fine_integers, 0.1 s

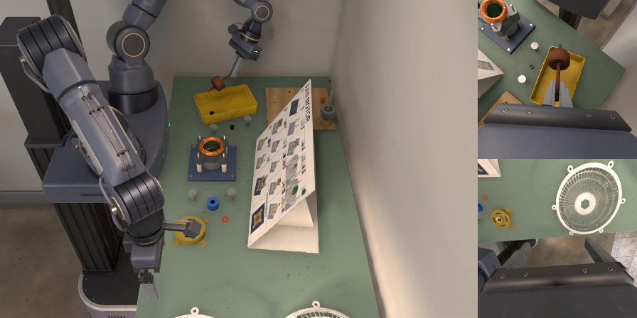R 231 -541 256, 0 0 -100, 0 -100 0, 110. L 380 266 150, -41 -27 -87, -56 83 0, 7. Base. Camera 402 -1026 1086, 0 69 -73, 100 0 0
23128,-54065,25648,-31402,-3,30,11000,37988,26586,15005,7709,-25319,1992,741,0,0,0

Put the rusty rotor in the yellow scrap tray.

23119,-54028,25664,-31415,-1,22,11000,38376,29025,12588,6648,-24249,2190,0,-1,-1,-2
